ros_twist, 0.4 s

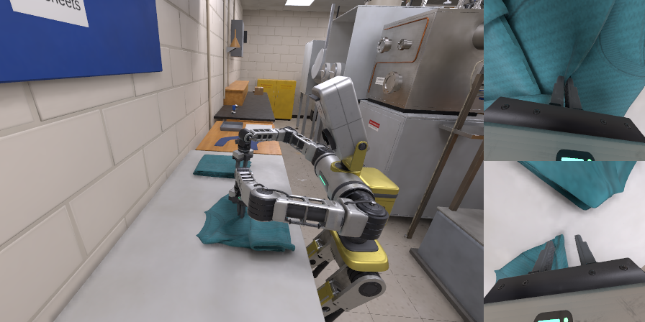R 444 -357 958, 10 -10 -99, -72 -69 0, 41. L 421 -66 867, 0 0 -100, 88 -48 0, 5. Base. Camera 390 752 1501, 4 -91 -41, -100 -6 4

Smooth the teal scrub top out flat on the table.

right_twist: {linear: {x: 0.000, y: 0.000, z: 0.000}, angular: {x: 0.00, y: 0.00, z: 0.00}}
right_gripper: {position: 0.041}
left_twist: {linear: {x: -0.011, y: 0.005, z: 0.000}, angular: {x: 0.00, y: 0.00, z: 0.00}}
left_gripper: {position: 0.000}
cmd_vel: {linear: {x: 0.000, y: 0.000}, angular: {z: 0.000}}
